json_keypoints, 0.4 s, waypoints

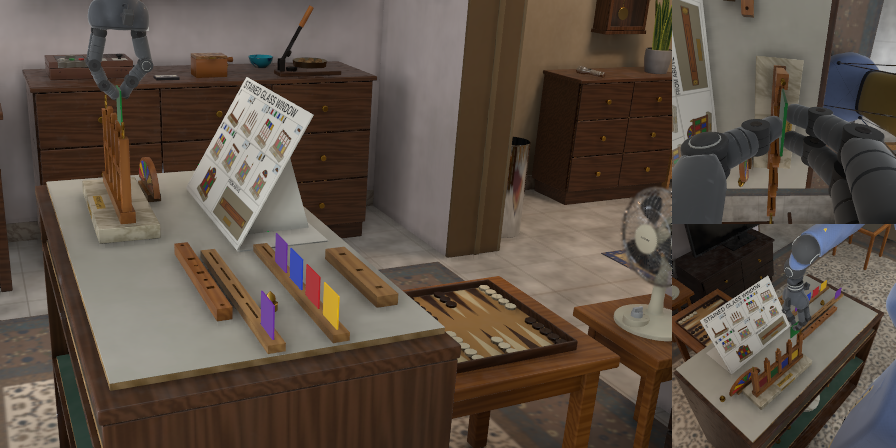R 557 -127 307, -6 0 -100, -100 -2 6, 0, tips 0 -12 176, 15 10 178, -15 9 178. Base. Camera 349 -1748 610, 36 87 -34, 93 -37 4
{"arm": {"points": [563.6, -127.0, 426.8, 566.8, -126.5, 306.4, 546.8, -126.9, 307.5], "thumb": [0.0, -11.7, 176.1], "index": [15.2, 9.9, 177.6], "middle": [-15.2, 9.0, 177.9]}, "base": [0.0, 0.0, 0.000]}

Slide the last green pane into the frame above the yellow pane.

{"arm": {"points": [563.7, -125.9, 411.4, 566.9, -125.3, 291.1, 546.9, -125.7, 292.2], "thumb": [0.0, -4.6, 172.8], "index": [15.2, 5.5, 175.3], "middle": [-15.2, 2.9, 175.4]}, "base": [0.0, 0.7, 0.000]}
